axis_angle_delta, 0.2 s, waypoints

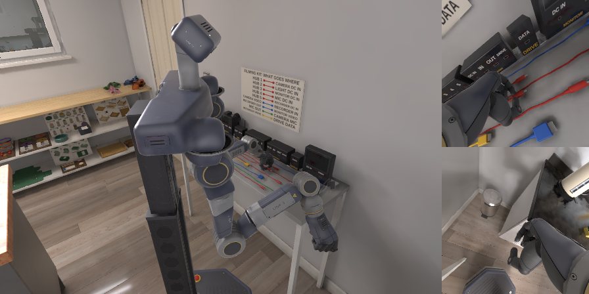R 430 -187 111, -4 21 -98, 46 -86 -20, 6, tips 18 32 106, 18 62 108, 6 44 75, -10 40 66, -21 39 60. L 375 409 6, 4 -5 -100, -81 -59 0, 0, tips 18 -39 105, 18 -58 108, 6 -43 65, -10 -41 58, -21 -39 53. Base. Camera 103 -751 835, 1 87 -49, 100 -4 -5

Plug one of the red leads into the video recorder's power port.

right position: 0.0 0.0 0.0; gripper: 0.6; thumb: 0.0 0.0 0.1; index: 0.0 0.0 0.0; middle: 0.0 0.0 0.0; ring: 0.0 0.1 0.0; little: 0.0 0.0 0.1
left position: -1.7 2.1 3.5; rotation: -0.01 0.02 1.00 3.5; thumb: 0.4 -2.7 -2.3; index: 0.7 2.8 -2.3; middle: 0.0 -0.1 -0.2; ring: -0.1 -0.1 -0.2; little: 0.0 -0.1 -0.1
base: 0.0 0.0 0.0
